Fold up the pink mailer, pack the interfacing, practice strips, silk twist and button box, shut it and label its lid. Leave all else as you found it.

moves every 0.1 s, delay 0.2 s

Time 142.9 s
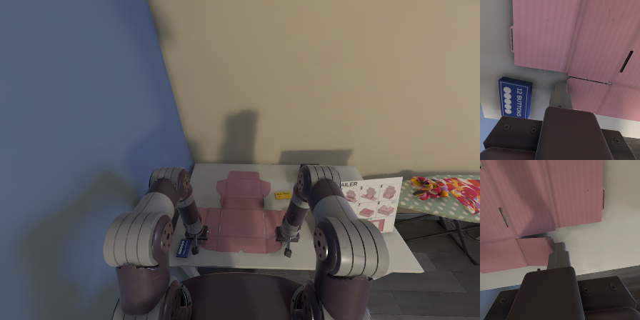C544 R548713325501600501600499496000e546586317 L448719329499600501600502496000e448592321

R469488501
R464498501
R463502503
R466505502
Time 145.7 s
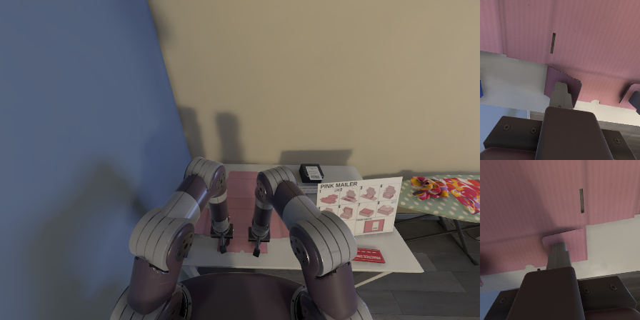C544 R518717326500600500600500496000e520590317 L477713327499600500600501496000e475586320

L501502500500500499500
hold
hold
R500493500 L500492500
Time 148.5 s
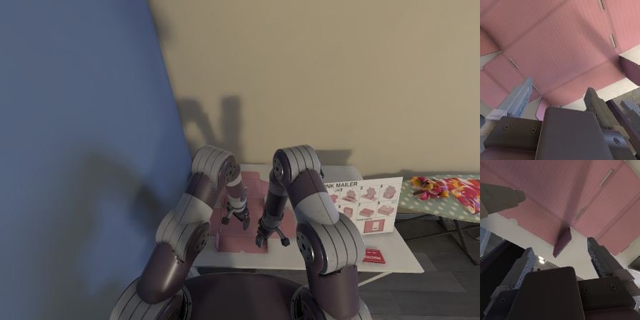C544 R528698326500600500568500573094e529572316 L495696346500600500567500425094e481575319

R501512498500469500500e498511511 L514519517500529500500
R501510499500471500500e499510508 L509525510500529500500
R500509499501475499500 L505527504501529500500
R500508498501484499500 L502526500501522500500
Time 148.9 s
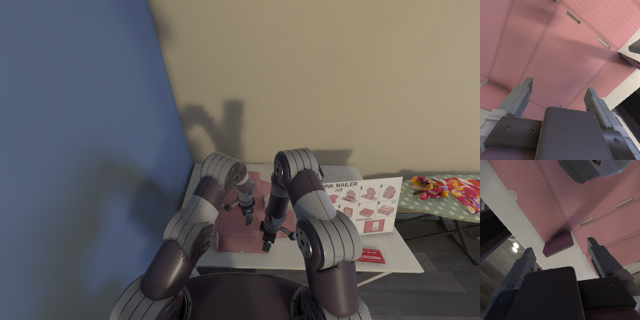C544 R530704326500600500528500596094e530577320 L502701355500600500529500404094e485584322

R500507499 L500524498501512499500
R500507500500499500500 L499520498501505499500
R500506499 L499517498
R499504499 L500513497
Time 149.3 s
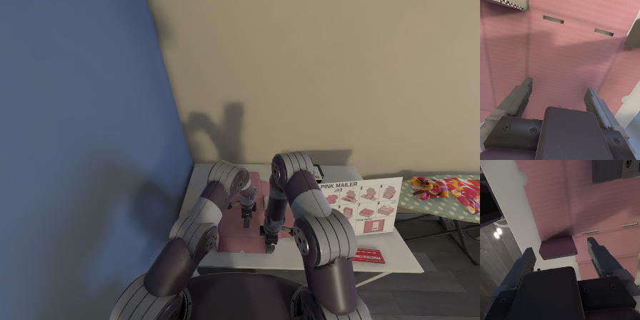C544 R530708326500600500503500600094e530580322 L504712356500600500497500400094e487594325

L500512495
R500499502 L499510495
R500499505 L499508497
R500499507 L499507498
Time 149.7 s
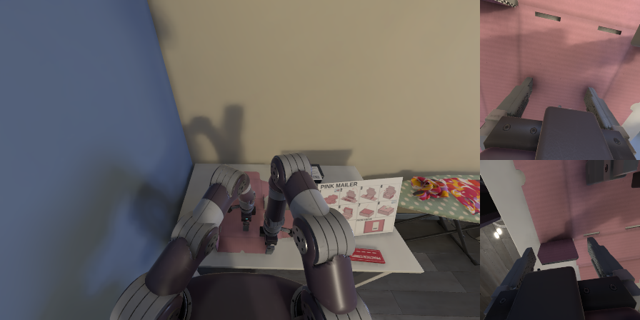C544 R530710326500600500503500600094e529583323 L504719355500600500496500400094e488599326

R500498507 L499507498
R500495508
R499493508
R499491510
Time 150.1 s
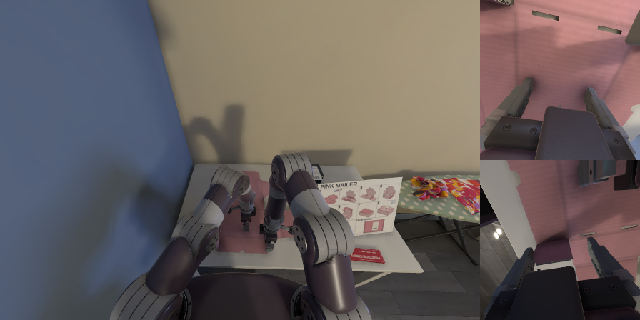C544 R530710329500600500504500600094e530583324 L504719355500600499496499400093e488600327

R499490511
R500489514
R500490516e504493494 Le501504501
R500490518e504494494
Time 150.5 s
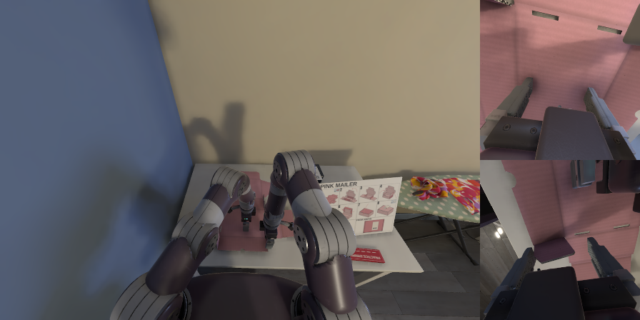C544 R530706332500600499504501600094e531580324 L504719356500600499496499400094e488600328

R500490519
R500491522
R500494523
R500496525
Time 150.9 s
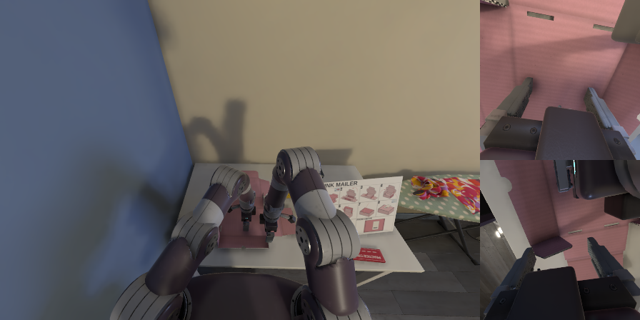C544 R530701337500600498503502600094e532576322 L504718356500600500496500400094e488599327

R500499526
R500503526
R500507526
R501511525
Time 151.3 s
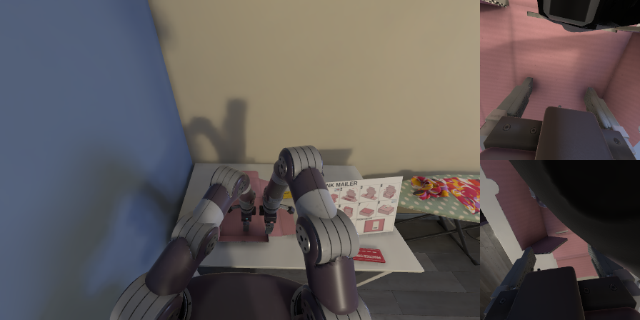C544 R531698346500600497503503600094e533576323 L504718356500600500496500400094e488599327

R501514523
R501512514
hold
hold
